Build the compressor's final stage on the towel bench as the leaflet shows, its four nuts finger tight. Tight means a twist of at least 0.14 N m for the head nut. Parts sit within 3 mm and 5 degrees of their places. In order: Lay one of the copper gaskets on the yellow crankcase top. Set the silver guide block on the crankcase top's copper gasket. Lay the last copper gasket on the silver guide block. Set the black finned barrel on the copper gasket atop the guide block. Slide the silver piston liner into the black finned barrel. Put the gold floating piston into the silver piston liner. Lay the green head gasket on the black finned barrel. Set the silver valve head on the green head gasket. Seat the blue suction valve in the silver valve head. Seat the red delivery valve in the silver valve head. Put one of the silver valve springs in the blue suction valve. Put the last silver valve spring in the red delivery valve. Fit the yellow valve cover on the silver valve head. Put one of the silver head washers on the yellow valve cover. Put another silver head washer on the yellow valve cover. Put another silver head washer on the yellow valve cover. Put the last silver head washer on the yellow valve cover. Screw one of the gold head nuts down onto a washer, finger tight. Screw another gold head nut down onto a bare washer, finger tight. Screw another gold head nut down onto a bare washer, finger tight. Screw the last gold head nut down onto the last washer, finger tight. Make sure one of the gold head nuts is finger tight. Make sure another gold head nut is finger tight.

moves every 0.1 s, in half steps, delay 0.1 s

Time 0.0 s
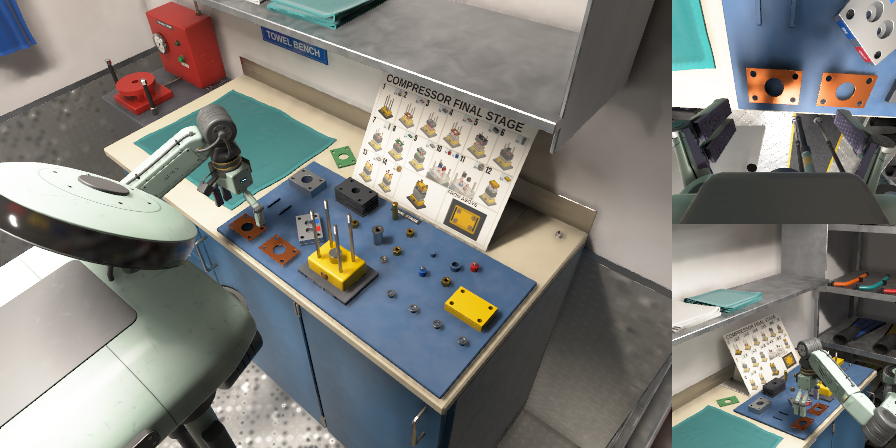C544 R426703473500600500576500435120e358683430

hold
R500494500
R500480500e500482500
R500466500e500466500
R500460500e500458500
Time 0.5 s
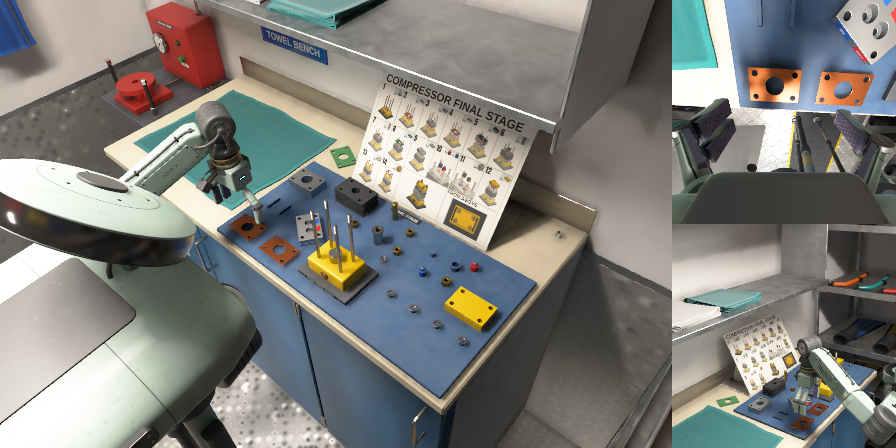C544 R426699473500600500576500435120e358679430

R500468500e498464501
R500478500e500474500
hold
R500500500
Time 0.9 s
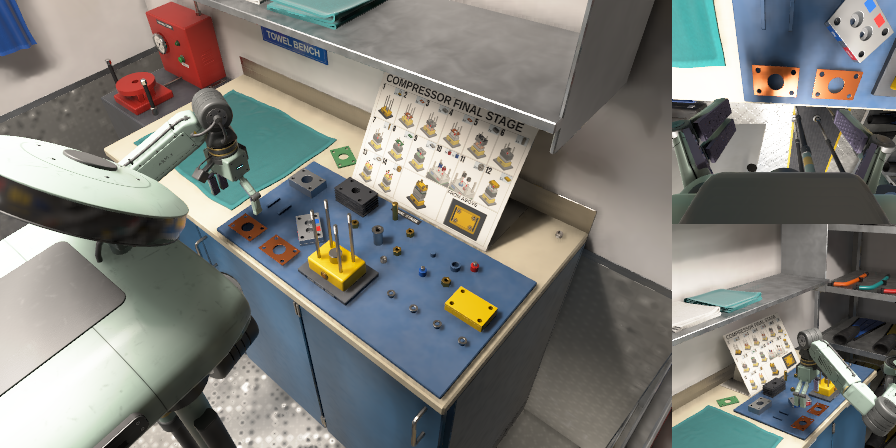C544 R426694473500600500576500435120e358674430

hold
hold
R505502496497482503500e502460485
R512504490492462507500e505418469
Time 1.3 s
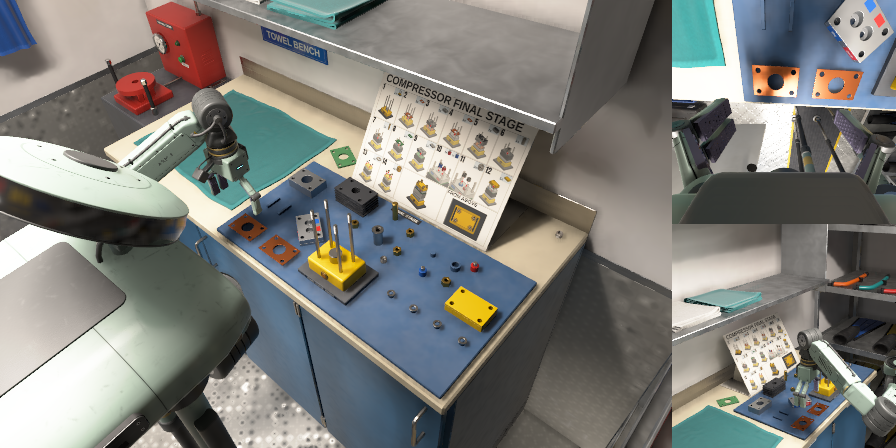C544 R427694473499600499579500439120e358671429

R516506484486448509500e514412472
R520508483483440507485e520436490
R522510485483434505500e517464501
R522510485482434503472e513486508
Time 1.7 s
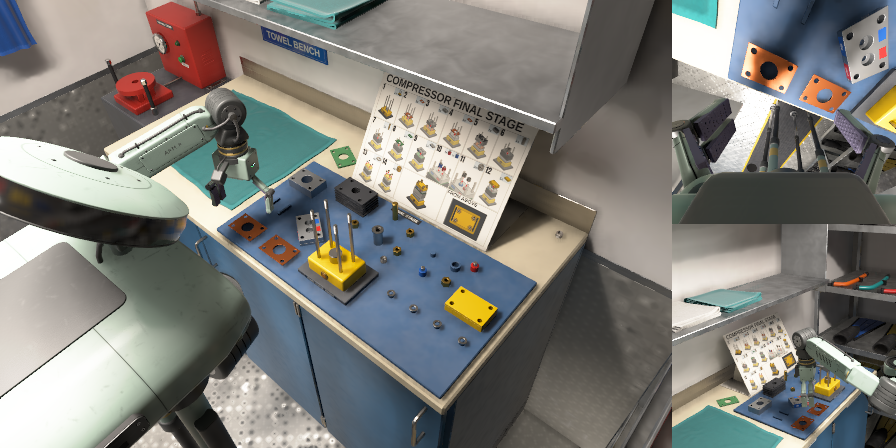C544 R431696469497599486598500479116e362656426

R522510485481438500500e506498506
R522508485482438497469e499506503
R522510483482436497500e494504494
R522512483482436495479e488498483
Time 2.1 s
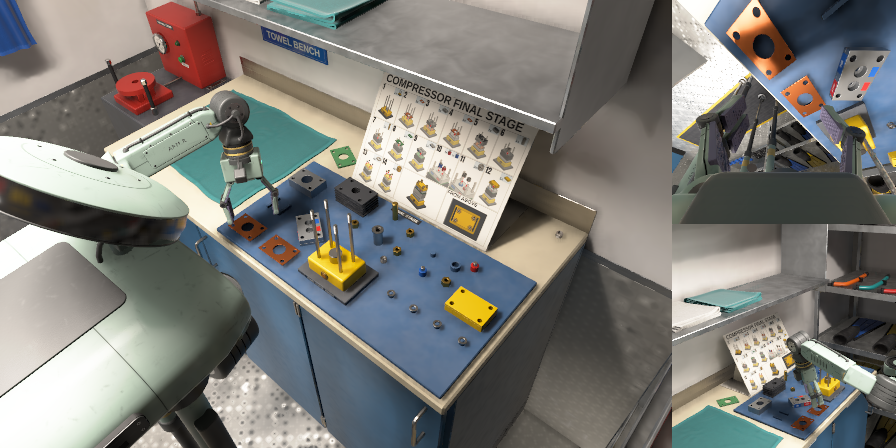C544 R436698466508596473596500527083e362656426

R522514485483438493500e480516483
R523518487486440490500e472538486
R520522490489450491500
R512520492491464492500
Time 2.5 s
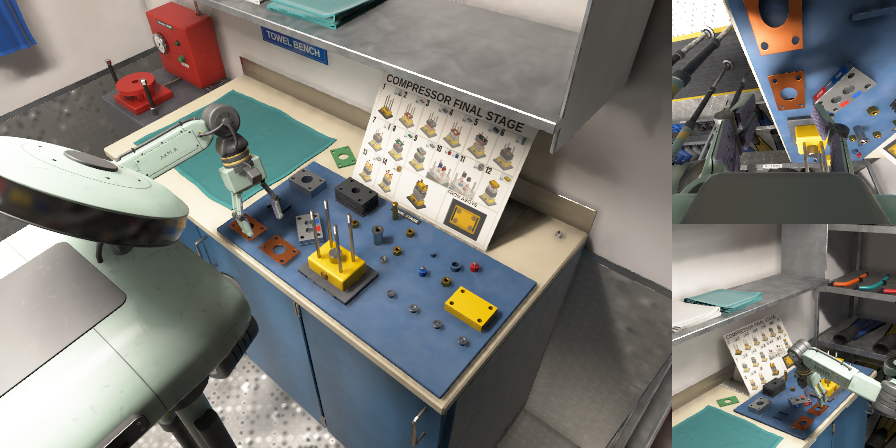C544 R441702463526592470575500566071e357661423

R507512496496480495500
hold
R500500500500500500500
hold
hold
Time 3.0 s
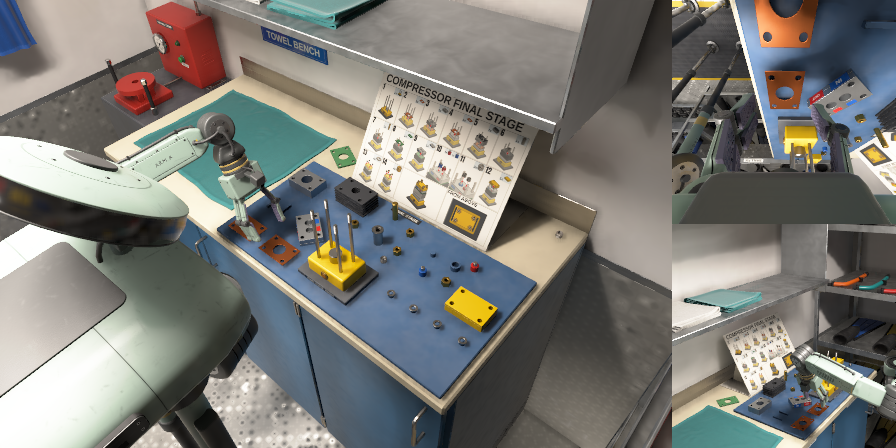C544 R442704462530591471569500572071e356662421

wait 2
R502522499
R502544499
R502548499
R503540501
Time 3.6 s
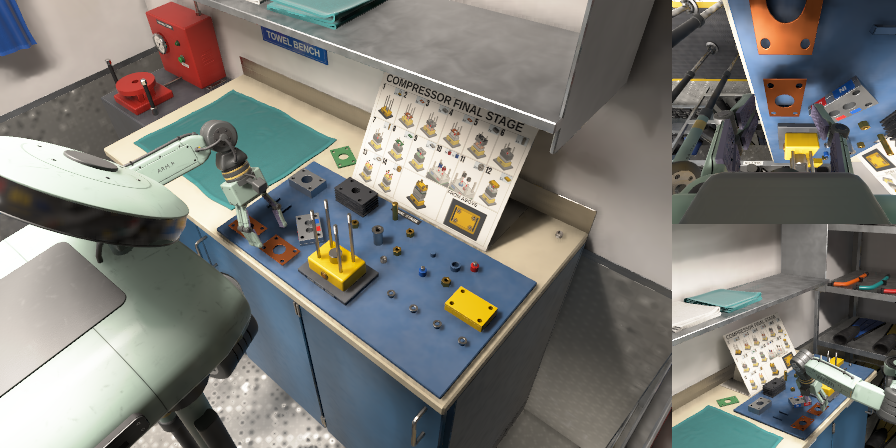C544 R442711462530591470569500572071e355665422

R500532500e498508501
R500526500
R500514500
hold
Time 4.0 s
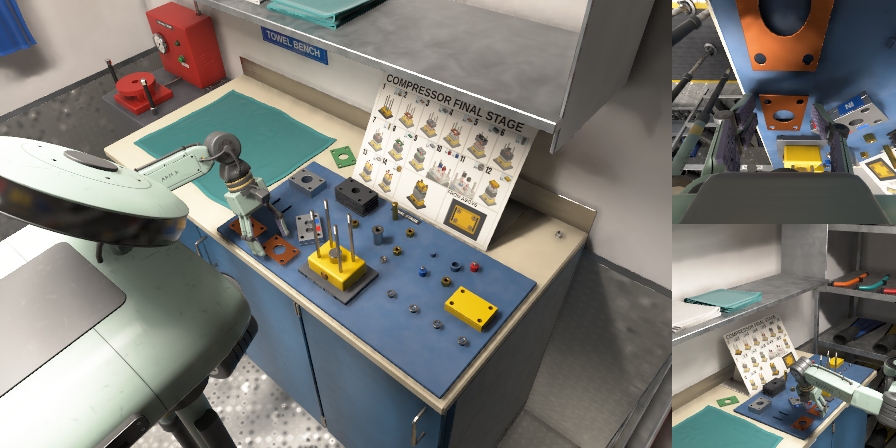C544 R442717462530591470569500572071e355667422

hold
R500500500500500500477
hold
hold
hold
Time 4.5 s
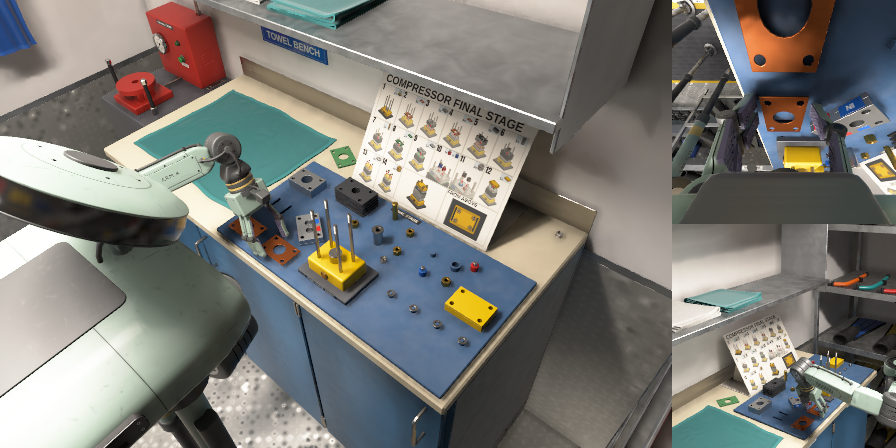C544 R442717462530591470569500572062e355667422

hold
R500502500
hold
hold
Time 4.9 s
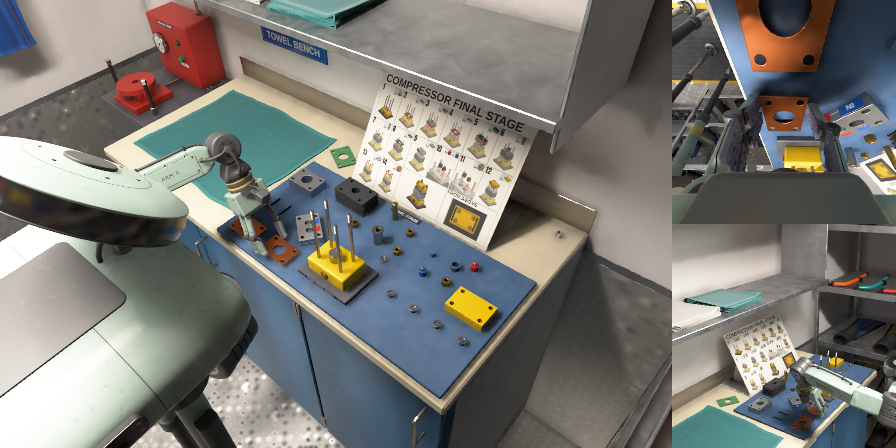C544 R442716462530591470569500572057e355667422

R502470493
R505438484502502499500
R511420463500504500500e501480491
R517412447498506501500e501490497
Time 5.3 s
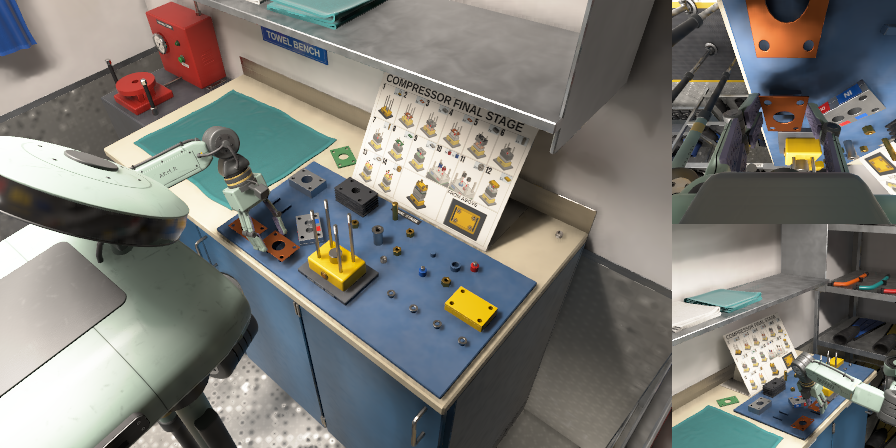C544 R443708459530591471570499572057e355664420

R521410439498506501500
R524412436497504499500
R531414438e513482508
R536414441e520496531
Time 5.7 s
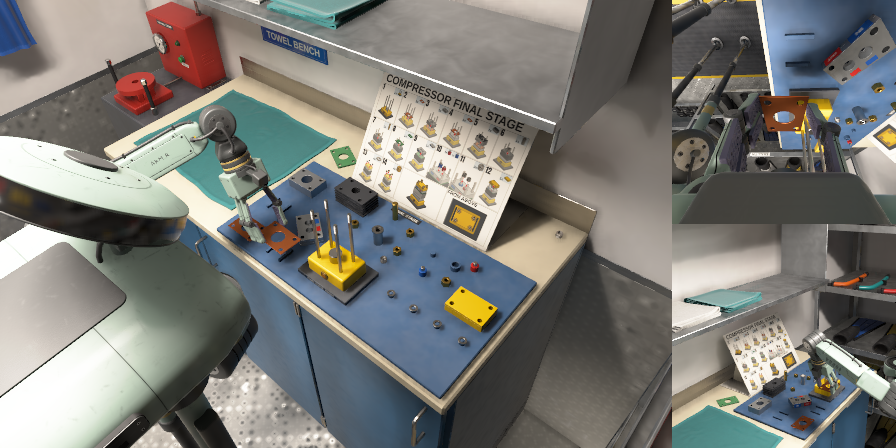C544 R448688446529591470572500569057e357659420

R544414446497498499500e530490541
R546418454497494499500e537486545
R544432465498494501500e539486544
R535452479497494499500e534496542
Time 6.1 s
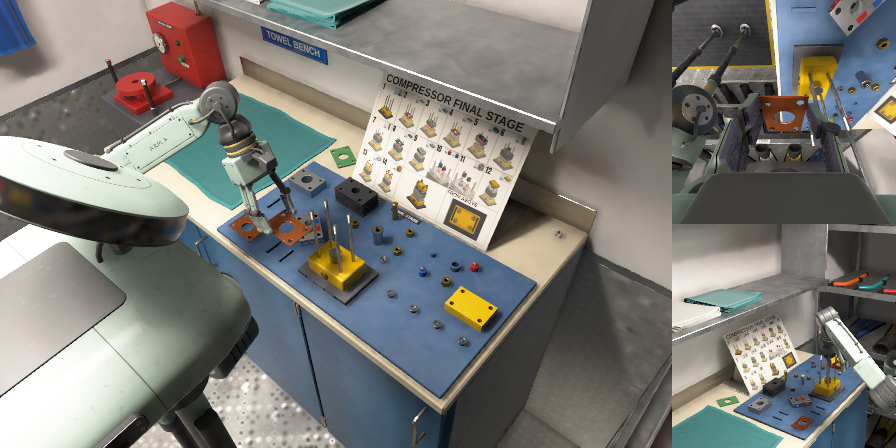C544 R457670435530591471570500571057e364655429

R520474490e521502527
R505492496e507504510
hold
hold
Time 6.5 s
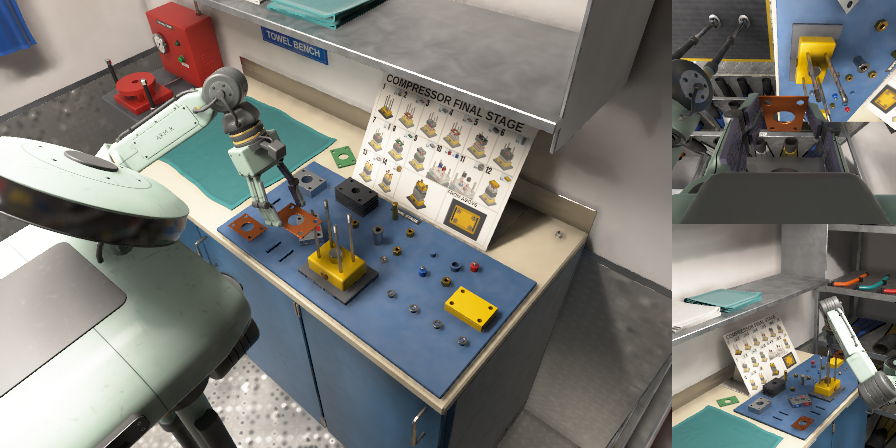C544 R461665433531591471569500573057e367656432

hold
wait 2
R518500511
R536502522503500501500
R549504529503502501500e547500548
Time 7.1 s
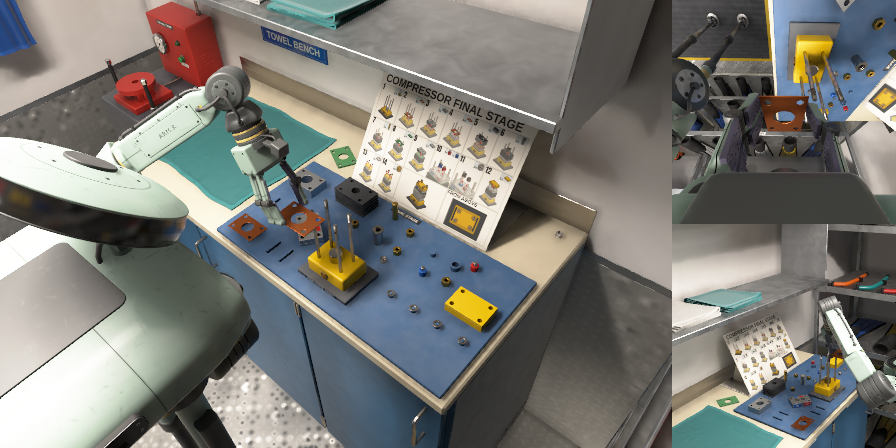C544 R464665435530591471569500573057e370654435

R553504529e551508555
R553506529e547500542
R546508526
R530512516502500499500
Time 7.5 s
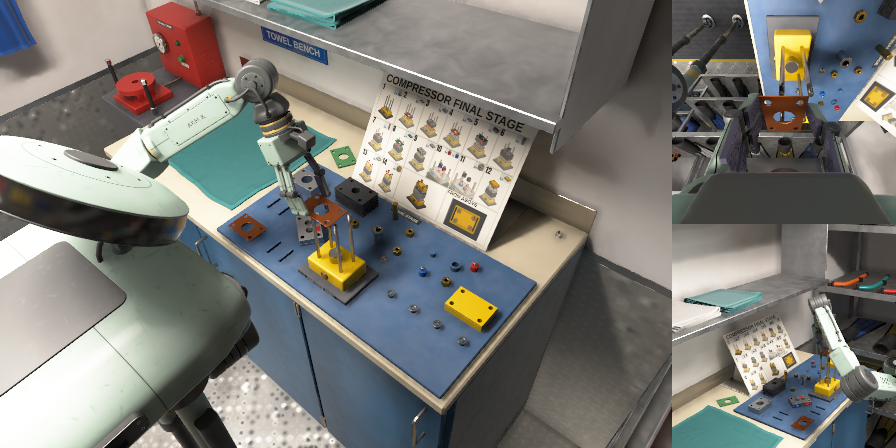C544 R475667441530591471569500572057e380655444

R513516508
R501516502500500500500
R498514501
R500512500
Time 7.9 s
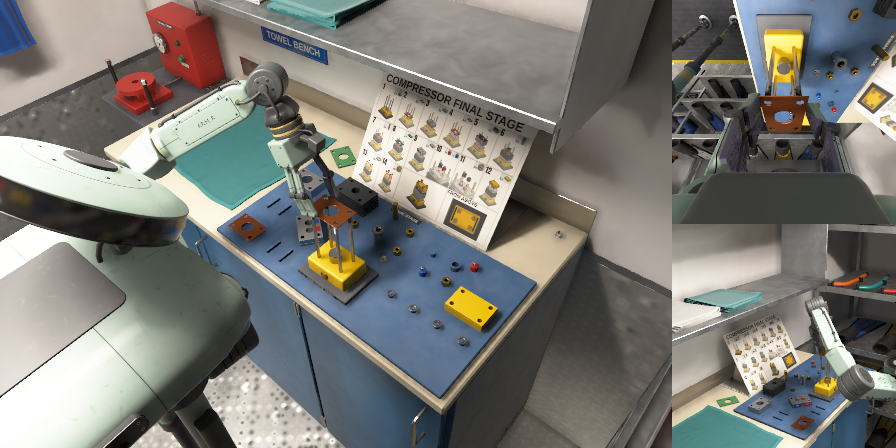C544 R477670442530591471570500572057e380656445

R500510500
R500506500
hold
hold
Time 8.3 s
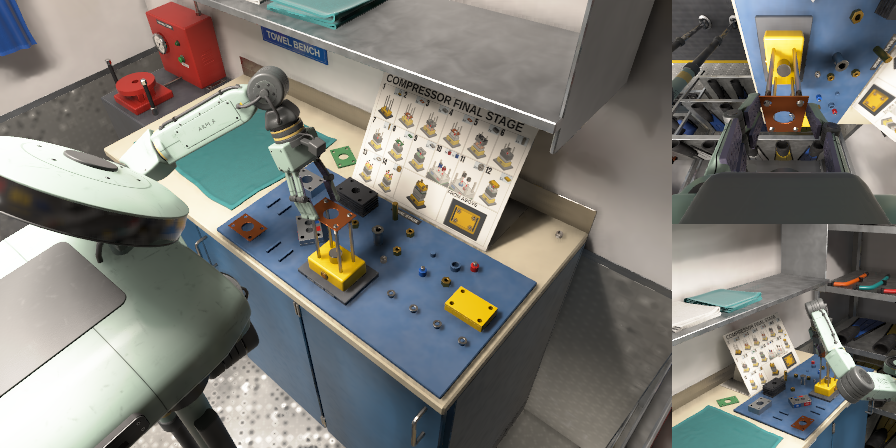C544 R477671442530591471570500572057e380657445

R500520500
R500542500
R500554500
R500556500
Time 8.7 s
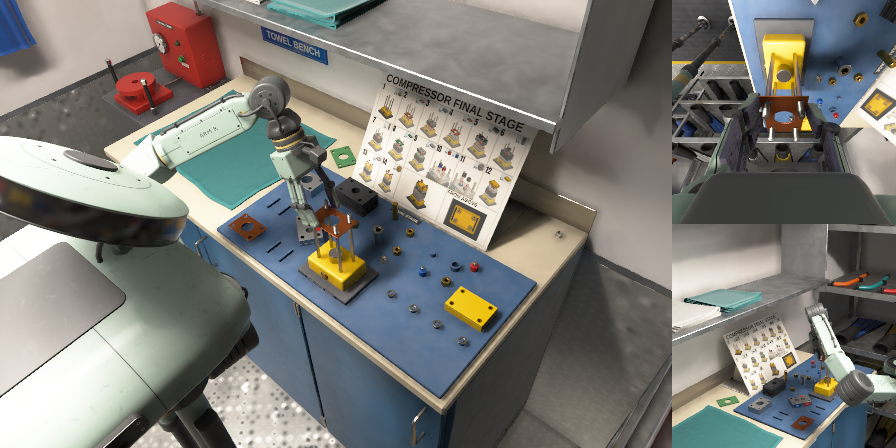C544 R477679442530591471570500572057e378661446

R500558500e485524498
R500560500
R500558500
R500558500
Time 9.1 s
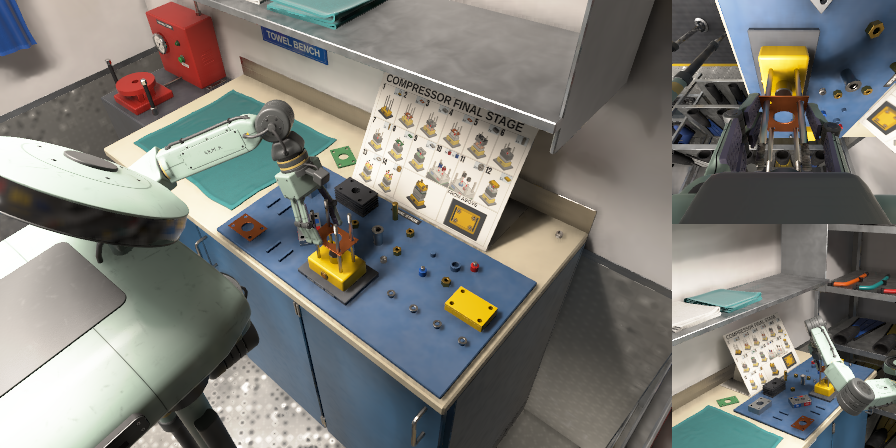C544 R477692442530591471570500572057e375667446

R500552500
R500546500
R500532500
R500518500
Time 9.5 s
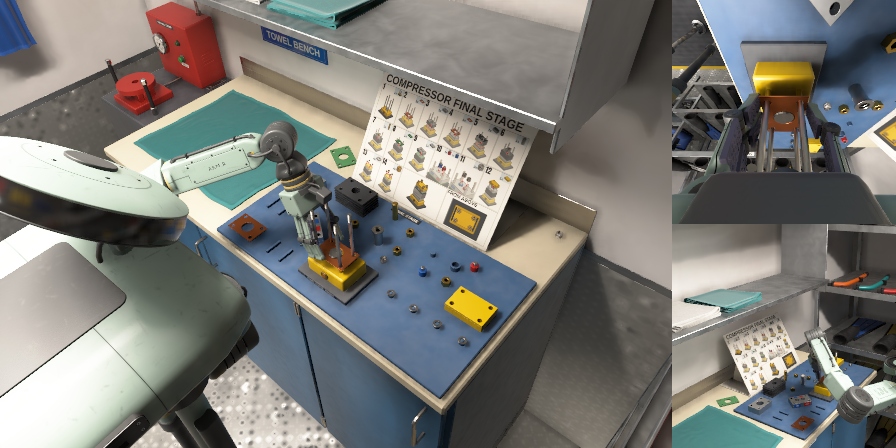C544 R477702442530591471570500572057e373673447

R500508500
R500504500500500500515
R500500500500500500510
hold
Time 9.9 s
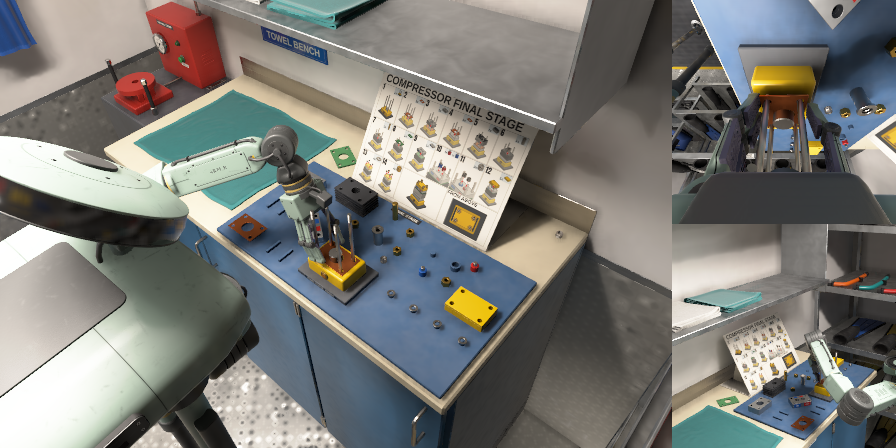C544 R477704442530591471570500572064e373673447

hold
hold
hold
R500468500
R500434500e509462495
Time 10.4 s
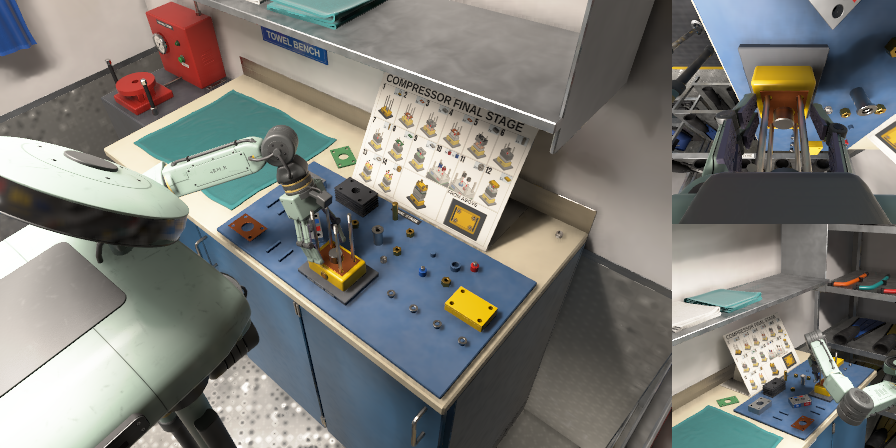C544 R477701442530591471570500572068e374672447

R500412500e515450495
R500400500e520448496
R500394500
R500402500500502500500
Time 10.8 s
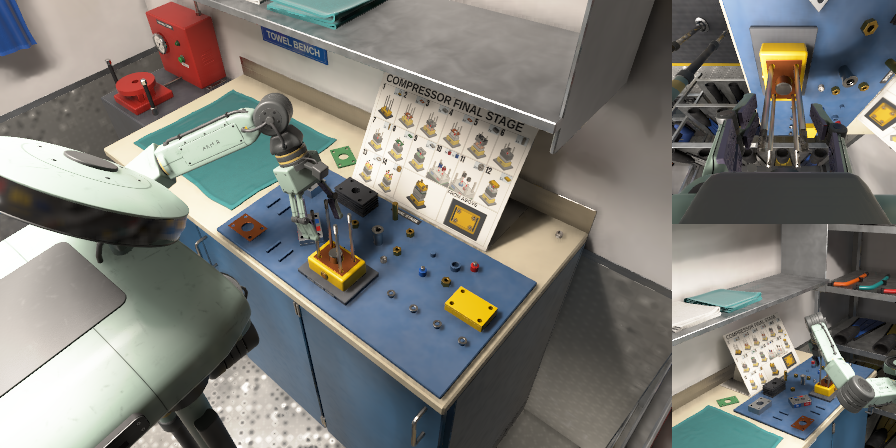C544 R477679442530591472569500572068e378661446

R500426506501510502500
R497454516503520503500
R491488530506536506500
R488512542511552507500
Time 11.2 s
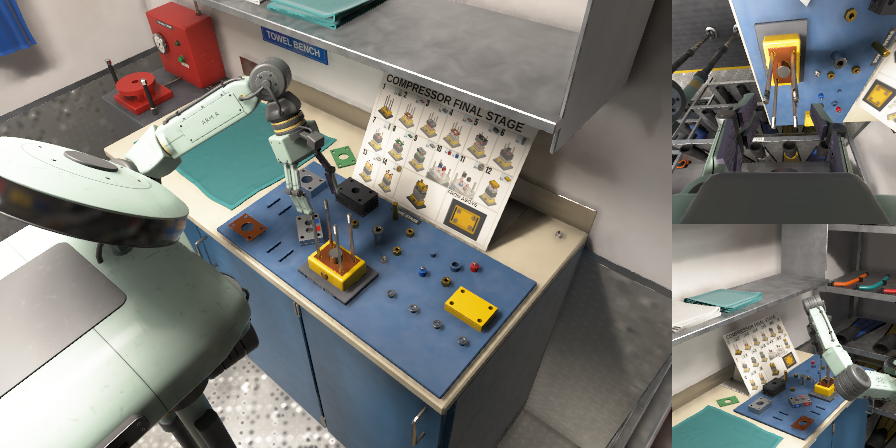C544 R476669446523593470580500560068e385657449

R488528550513562507500e545524538
R487534552514566506500e538516528
R486536555516568505500e526494511
R487536559516570503504e513476496
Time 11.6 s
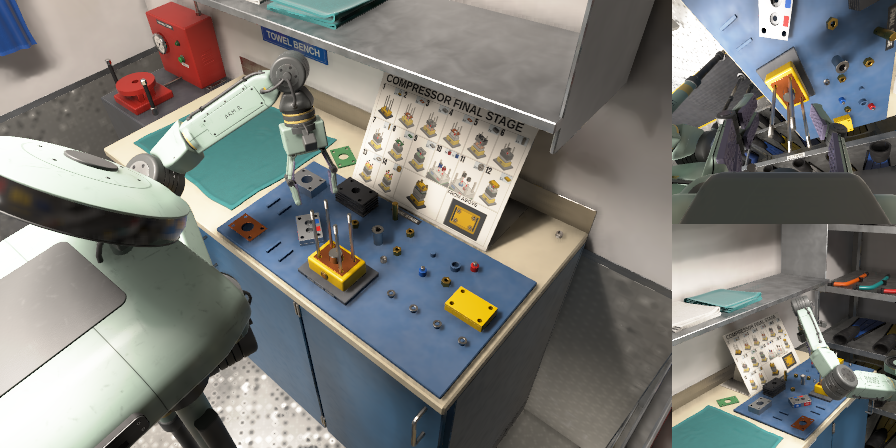C544 R473675458504596473599500514068e393659455

R489536558515570500500e508476493
R489534558514570498500e505486496
R487532560514570498500e504496501
R489530560511570496500e503504503
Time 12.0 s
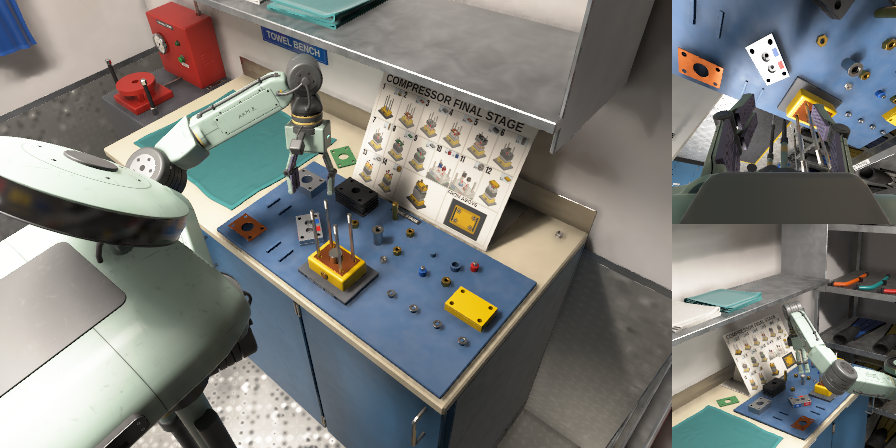C544 R470682470494598483593500462072e395656454

R489530560511570495500e499510504
R489528558508570493500e493502498
R487526560506572494503e491492492
R487524559506570494500e492498494
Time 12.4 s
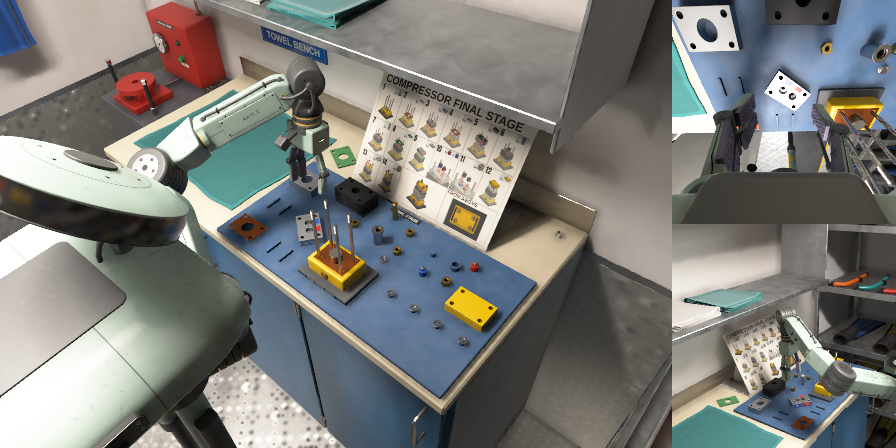C544 R468688483492599492560499420073e394657454

R487524560506570494500e492514502
R489524560505570494496e494508500
R489524560502572493500e497510503
R490522555502570493500e497526509
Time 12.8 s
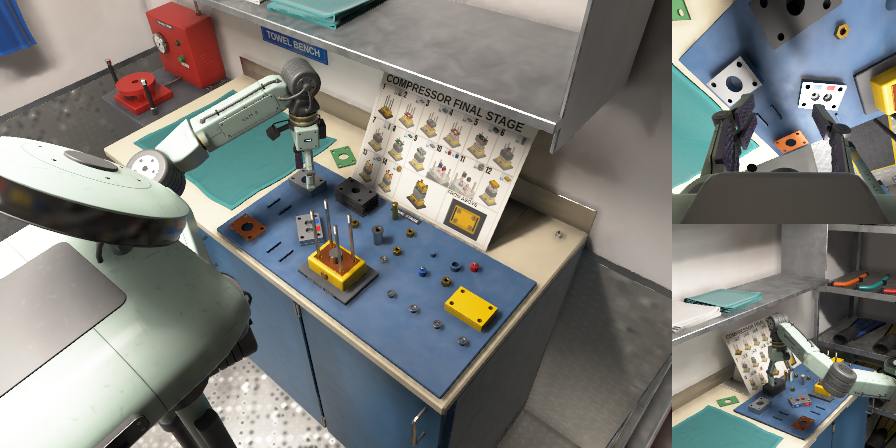C544 R465693496495600498510499401071e393659455

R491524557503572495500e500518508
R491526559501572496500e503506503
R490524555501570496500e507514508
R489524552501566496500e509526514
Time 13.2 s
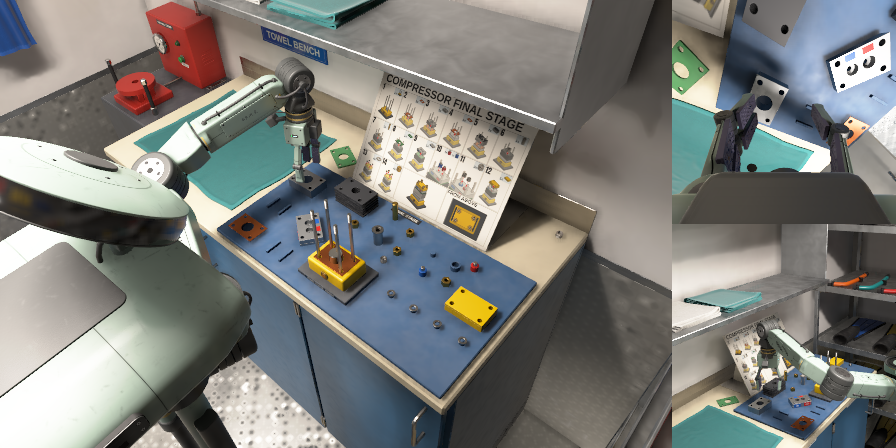C544 R463699509498600500457499410071e395663457

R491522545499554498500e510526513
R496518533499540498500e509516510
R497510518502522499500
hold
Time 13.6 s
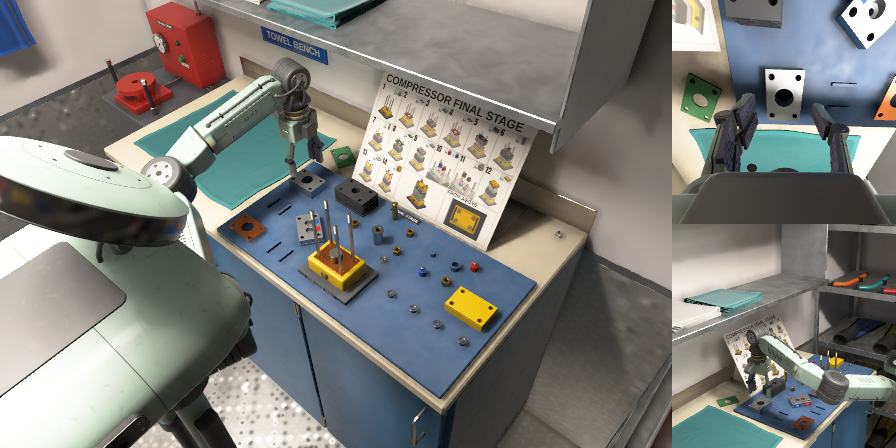C544 R462702516500600500431500427071e396667459

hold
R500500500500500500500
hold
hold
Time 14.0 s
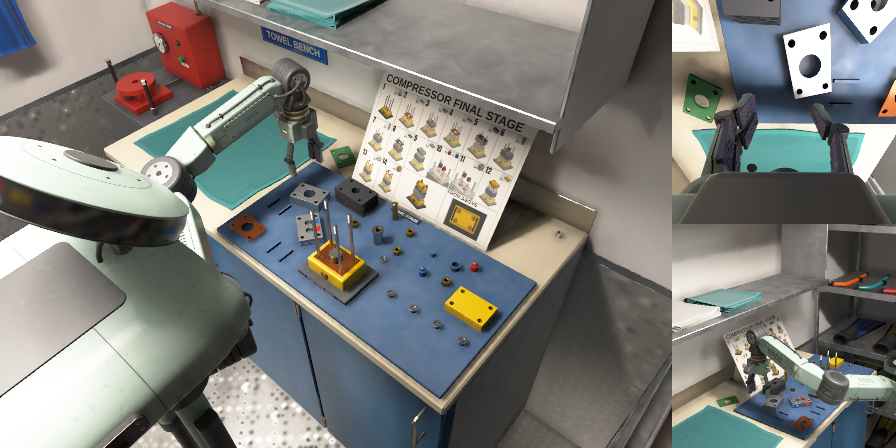C544 R462702516500600500431500428071e396667459

hold
R502500480500492500500
R507500462500484500500
R507498450500478500500
R508498445500476500500
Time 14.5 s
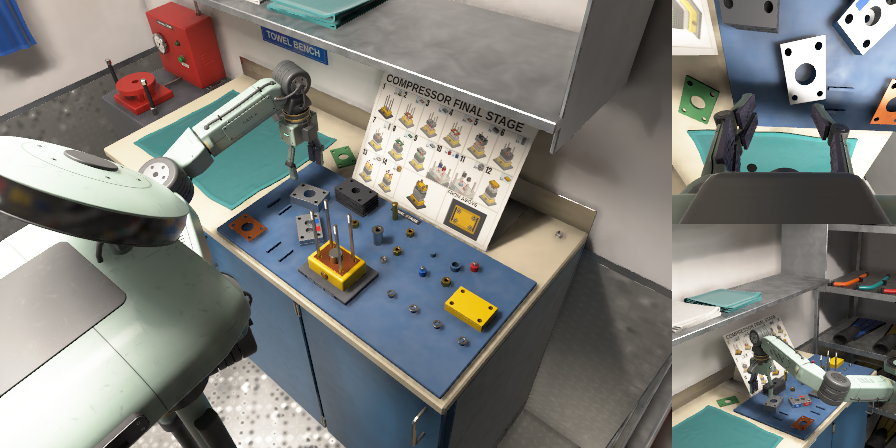C544 R463702511500600501437500422071e393667458

R508498453500480500500e481492487
R506500465497486499500e489490491
R503500482497492499500
hold
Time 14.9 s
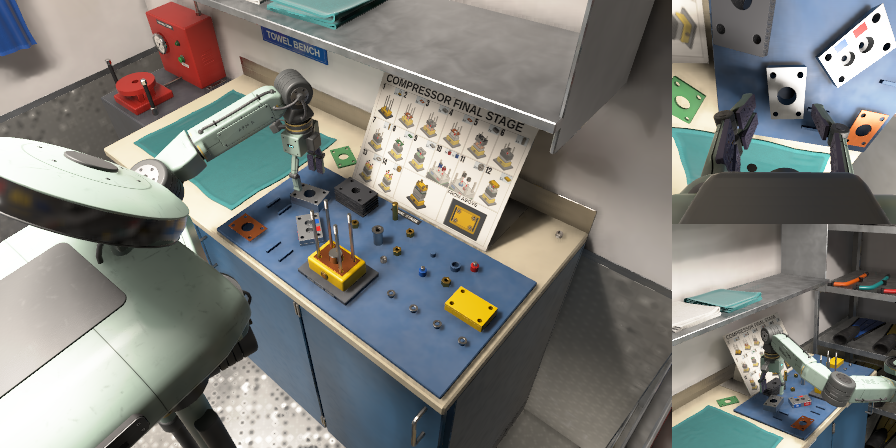C544 R464702501500600500448500415071e390665455

hold
hold
hold
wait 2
R500528500
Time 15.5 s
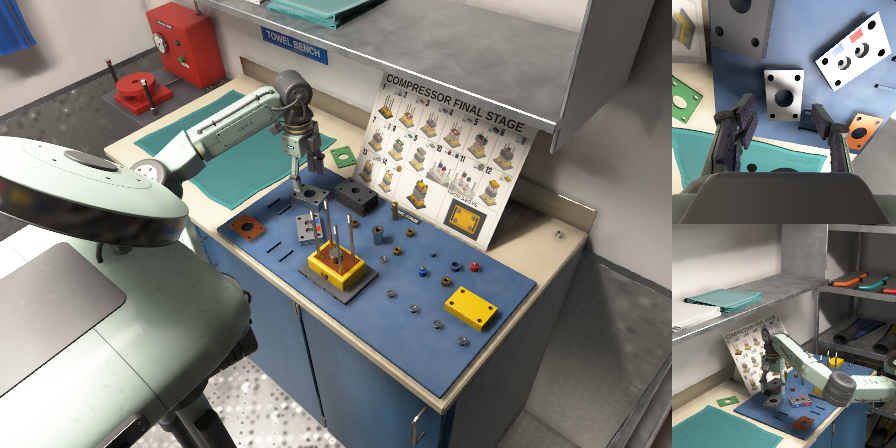C544 R464702501500600500449500414071e390665456

R500554500
R498556501
R500536500
R500520500
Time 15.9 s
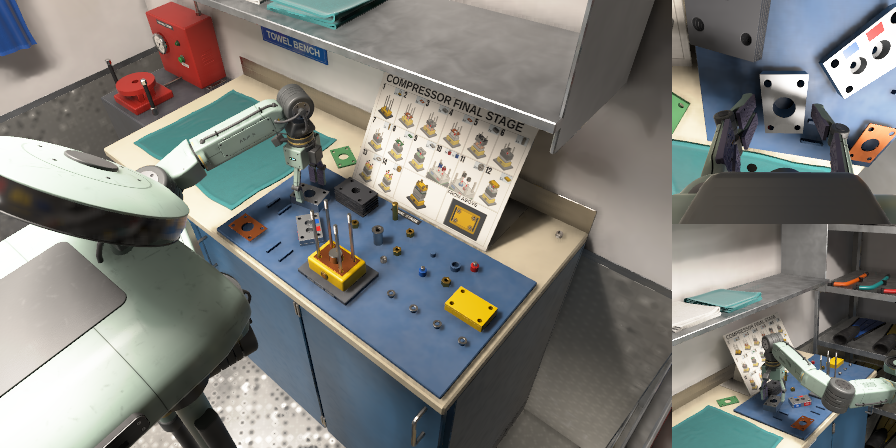C544 R464712501500600500448500414071e388671456

hold
hold
R500498500500500500477
hold
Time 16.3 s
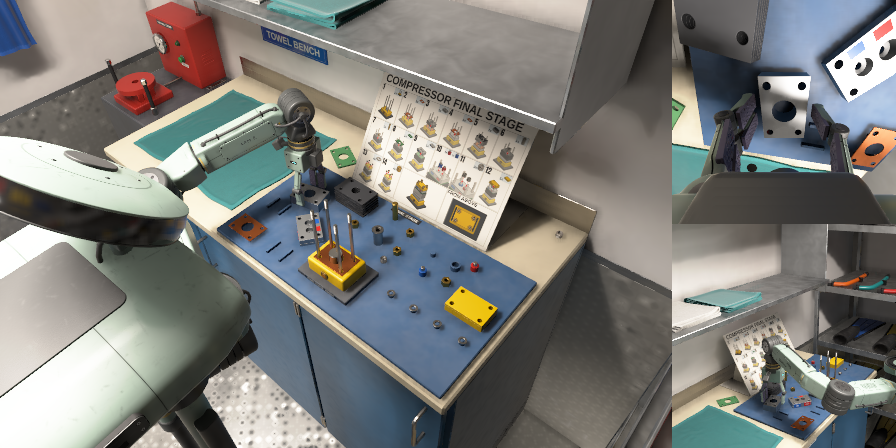C544 R464713501500600500449500414069e388672456

hold
hold
hold
hold
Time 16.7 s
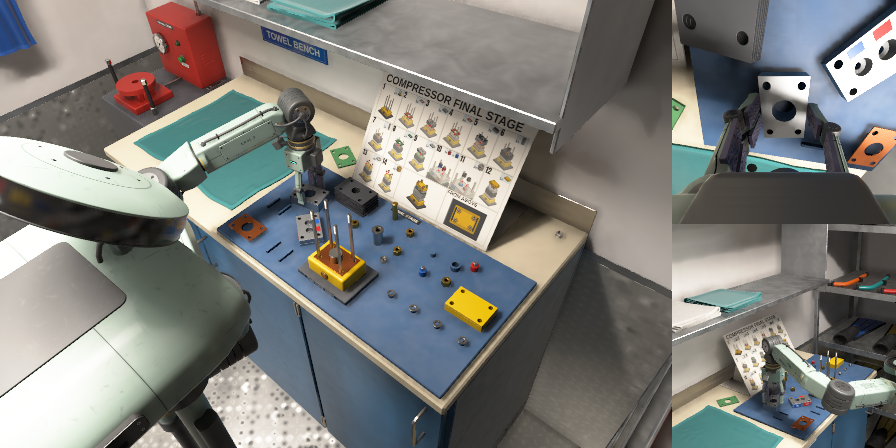C544 R464713501500600500449500414058e388672456

hold
hold
R501478496e501482496
R502458487500502500500e505472494
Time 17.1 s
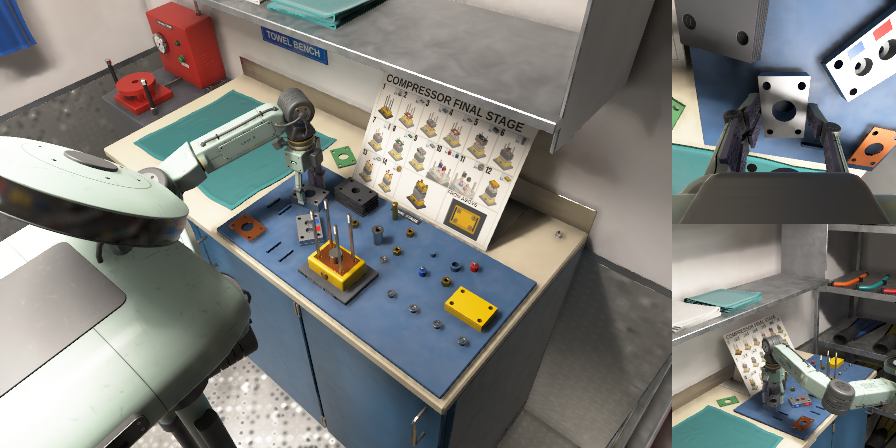C544 R464712501500600500449500414058e388670456

R508448466500504500500e502472493
R517446447500506500500e501472491
R525448433500508500500e504472492
R531448423500510500500e508470493
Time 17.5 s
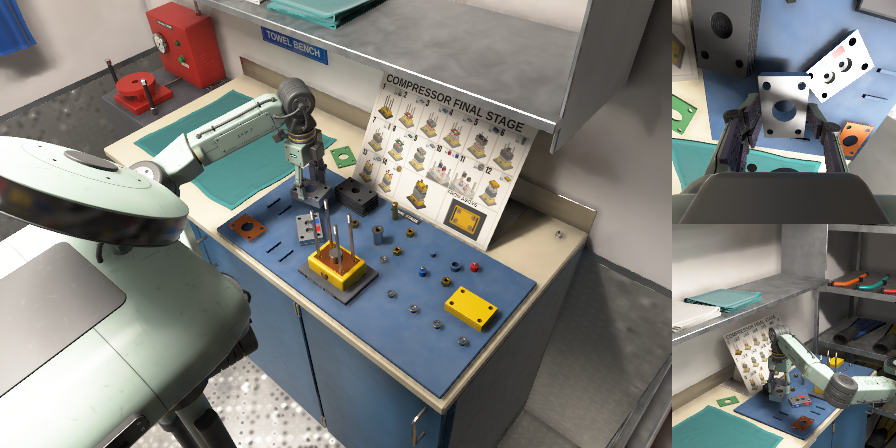C544 R468700490500600500445501417058e388664454

R531450423498510501500e511470495
R531452425498510501500e515468495
R525462440498508501500e513474496
R519472454
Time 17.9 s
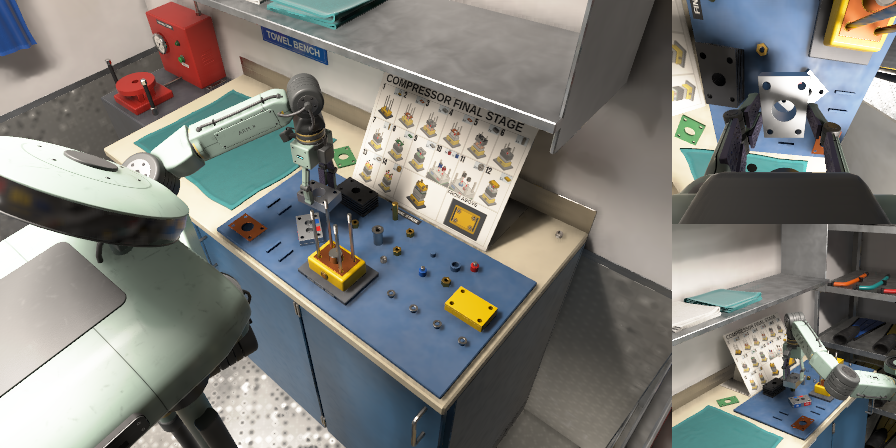C544 R474691475500600501439500421058e391658453

R511484476
R504494492500502500500
hold
hold
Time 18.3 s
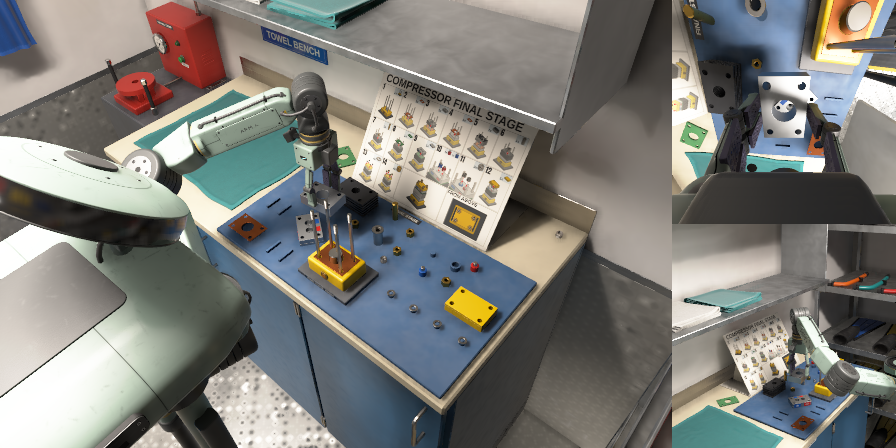C544 R476689472500600500438500422058e392657453

B501502503
B505509511
B511518522
B515527531
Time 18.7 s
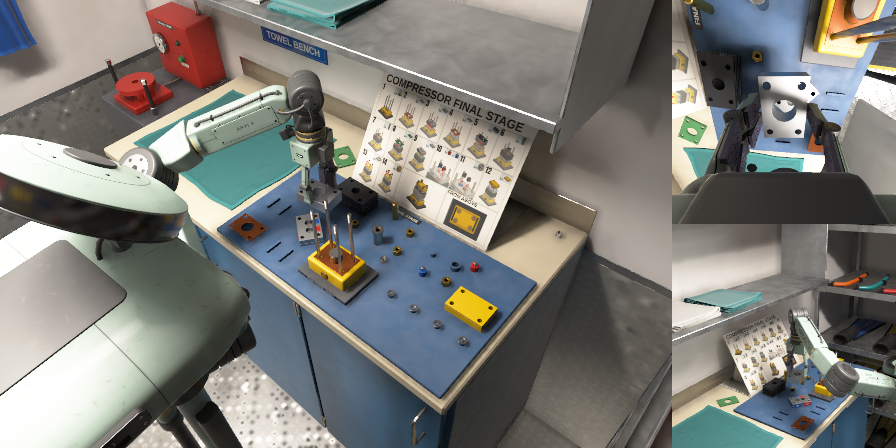C544 R470689478500600501441500419058e387657457

B518532538
B519534540
B518533539
B516529534
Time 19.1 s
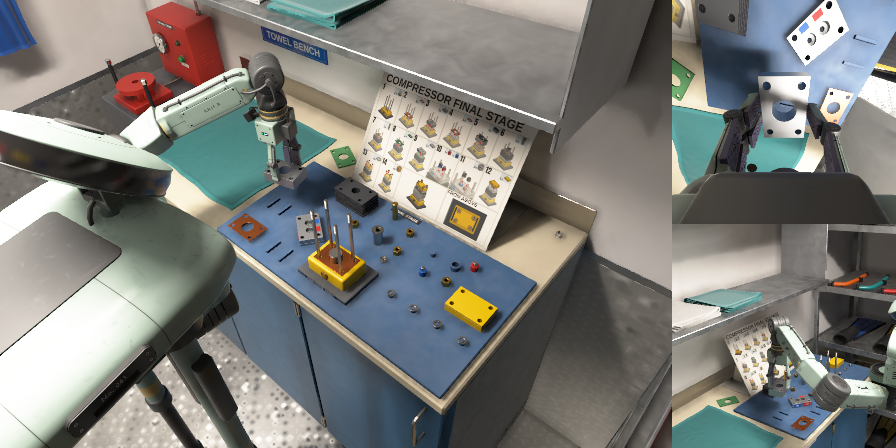C544 R446689502500600500451500413058e366657471

B512522527
B507513516
hold
hold
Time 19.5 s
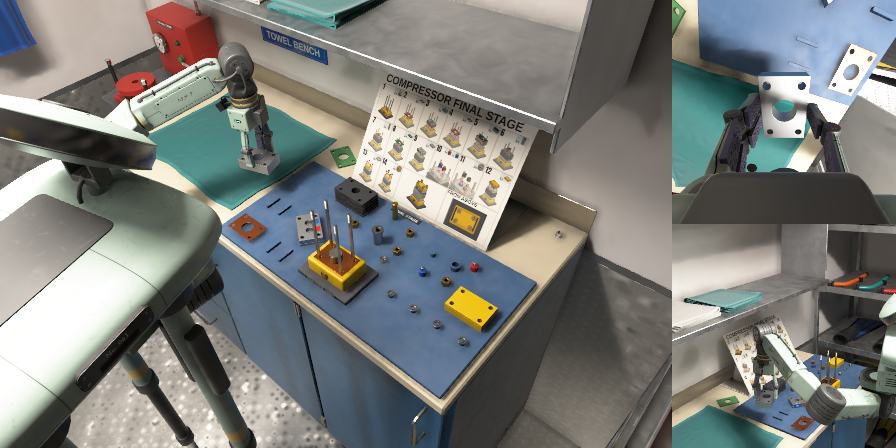C544 R434689512500600500456500410058e356657476

hold
hold
hold
hold
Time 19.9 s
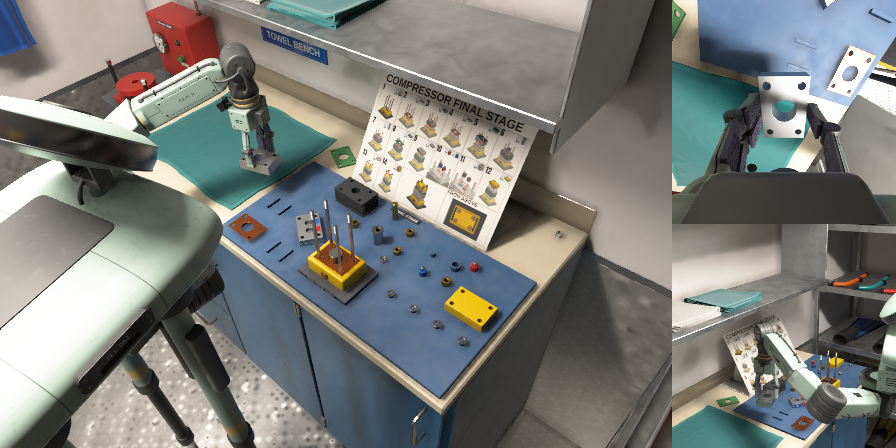C544 R435689511500600500455500411058e357657476

hold
R514486477500502500500
R529472453500506500500
R542460434500508500500e520468498
R546456425500508500500e526462496
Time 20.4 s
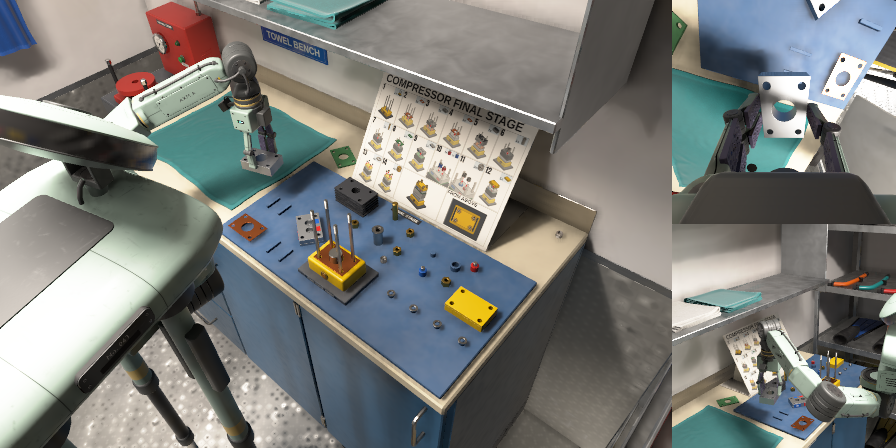C544 R439685504500600500453500412058e359653476

R549454422500510500500e533460498
R550454419498510501500e537460499
R551454421498510501500e540464502
R551454421500510500500e552482519
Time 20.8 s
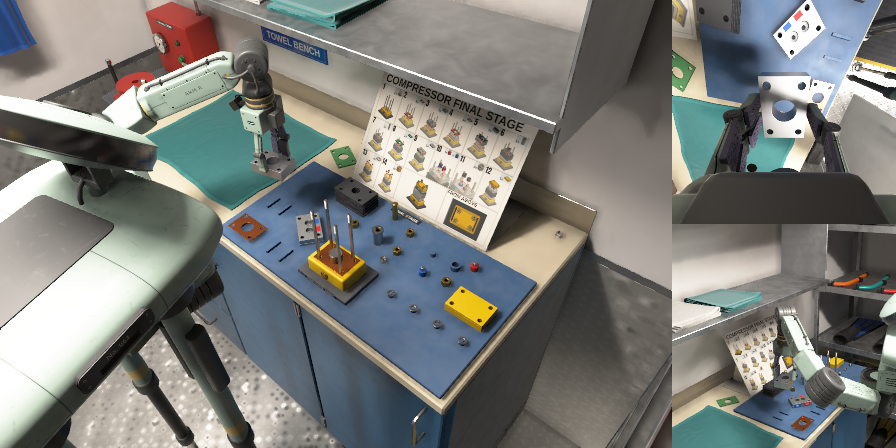C544 R450675487499600500447500415058e367644476

R552456419499508498500e558486524
R554458418497508499500e570490529
R552460419498510501500e574484521
R552466419498510501500e579486519
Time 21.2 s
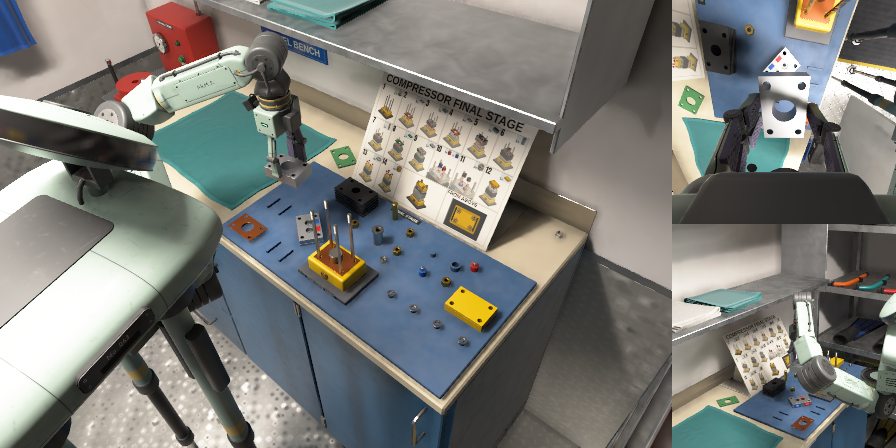C544 R461666470500600500441500419058e382641481

R555472416500510500500e591492522
R554482418500510500500e593494517
R557490415497510499500e601500515
R552498419497510499500e598504511
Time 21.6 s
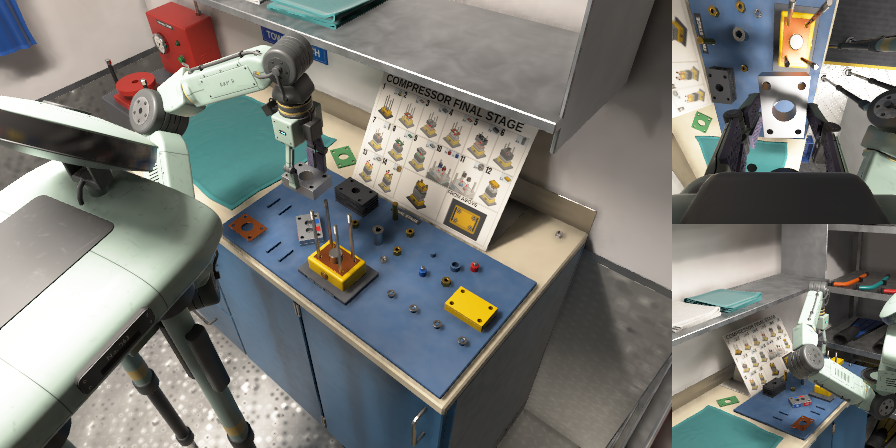C544 R473661451499600501435500424058e403639485

R542504432500508500500e586508507
R531504453500504500500
R516502476
R504500492
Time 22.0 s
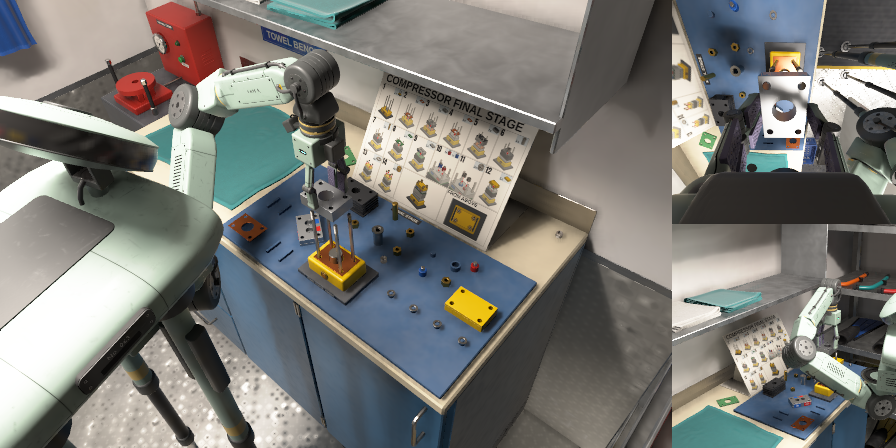C544 R482662438499600500431500427058e416639484

hold
hold
R500498500500502500500
hold
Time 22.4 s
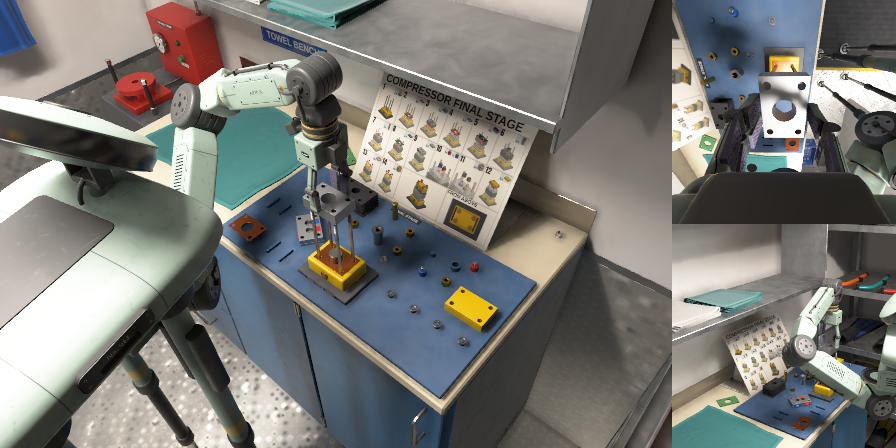C544 R482662438499600500431500427058e416640485

hold
R500506500
R500512500
R500514500
